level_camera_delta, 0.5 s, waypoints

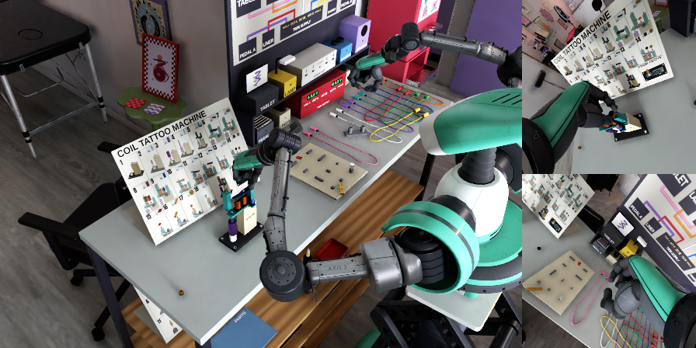R 318 752 1291, 0 100 -1, -86 0 50, 5, tips 18 33 106, 18 62 108, 7 43 74, -10 40 66, -21 39 60. L -32 866 989, -3 100 2, 85 4 -52, 0, tips 4 -37 125, 26 -55 126, 7 -44 75, -10 -41 67, -21 -40 60. Base. Camera 1950, 0 65 76, 100 0 0

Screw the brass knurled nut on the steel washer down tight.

R500500500t500500500i500500500m500501500r500501499l501500499 L500500500500500500509t512507500i490491500m500500500r500500500l499500499 B500500500
